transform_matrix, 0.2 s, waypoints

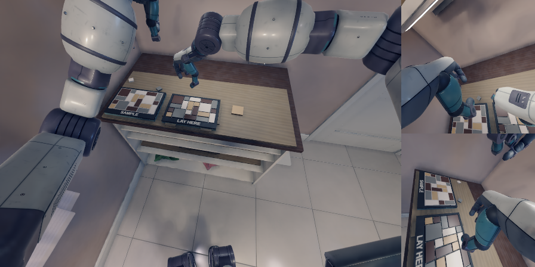R 774 -40 170, -1 0 -100, 85 53 -1, 39, tips 20 18 145, 22 100 146, 9 54 93. L 838 48 337, 0 0 -100, -100 0 0, 33, tips 23 -22 138, 24 -95 140, 9 -54 93. Base. Camera 200 -11 615, 54 -9 -84, -16 -99 0
right matrix: -0.529 0.849 -0.006 0.774 0.849 0.529 -0.001 -0.040 0.003 -0.006 -1.000 0.170; gripper: 0.039; thumb: 0.020 0.018 0.145; index: 0.022 0.100 0.146; middle: 0.009 0.054 0.093
left matrix: 0.000 -1.000 0.001 0.838 -1.000 0.000 -0.002 0.048 0.002 -0.001 -1.000 0.337; gripper: 0.033; thumb: 0.023 -0.022 0.138; index: 0.024 -0.095 0.140; middle: 0.009 -0.054 0.093
base: 0.000 0.000 0.000

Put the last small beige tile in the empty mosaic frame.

right matrix: -0.339 0.941 -0.002 0.792 0.941 0.339 -0.006 -0.072 -0.005 -0.004 -1.000 0.189; thumb: 0.021 0.017 0.145; index: 0.022 0.100 0.147; middle: 0.009 0.054 0.092
left matrix: 0.000 -1.000 0.000 0.837 -1.000 0.000 -0.002 0.048 0.002 0.000 -1.000 0.336; thumb: 0.023 -0.023 0.138; index: 0.024 -0.094 0.140
